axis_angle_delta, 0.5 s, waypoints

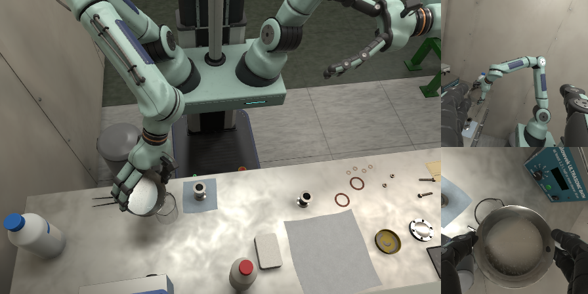R 583 -279 1066, 32 -31 -90, 53 -72 44, 124, tips 0 -75 177, 15 74 178, -15 69 178. L 420 186 1413, -6 -100 -7, -91 2 42, 152, tips 0 92 177, 15 -91 178, -15 -91 178. Camera 955 -142 1876, -51 9 -86, 14 99 2

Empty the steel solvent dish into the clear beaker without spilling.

right position: 0.2 0.6 0.4; rotation: -0.95 0.31 0.00 6.8; gripper: 10.9; thumb: 0.0 2.0 0.2; index: 0.0 -1.8 0.2; middle: 0.0 -1.7 0.1
left position: 0.0 0.0 0.0
